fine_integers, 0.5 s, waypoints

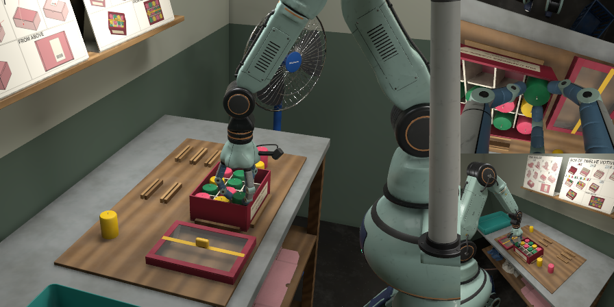R 364 75 98, -1 0 -100, 26 96 -1, 36, tips 0 -27 146, 23 12 146, -22 13 146. Base. Camera -11 1183 776, 31 -85 -44, -94 -34 0
36384,7547,9784,-4166,-31035,81,3620,0,-2664,14607,2297,1209,14594,-2214,1306,14577,0,0,0

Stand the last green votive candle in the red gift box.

36354,7584,9813,-4171,-31043,74,4068,0,-2876,14610,2506,1319,14599,-2424,1412,14581,-1,-32,0
